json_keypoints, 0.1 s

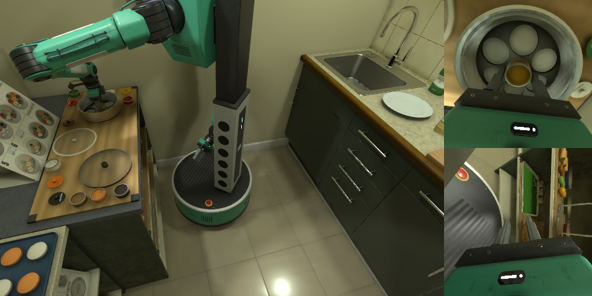R 52 96 519, 22 81 -55, 29 48 83, 34. L 520 261 862, 0 1 -100, 66 -75 -1, 59. Base. Camera -506 918 1613, 30 -64 -71, -90 -44 2
{"right": {"points": [26.1, -0.7, 585.1, 44.2, 83.1, 496.8, 59.8, 109.5, 541.8]}, "left": {"points": [519.9, 259.7, 981.6, 545.6, 231.0, 861.3, 493.8, 290.4, 861.9]}, "base": [0.0, 0.0, 0.000]}

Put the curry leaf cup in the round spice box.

{"right": {"points": [25.7, -0.9, 585.2, 43.8, 82.9, 496.9, 59.4, 109.2, 541.9]}, "left": {"points": [519.7, 259.3, 1000.5, 548.7, 227.4, 880.2, 490.9, 293.5, 880.8]}}
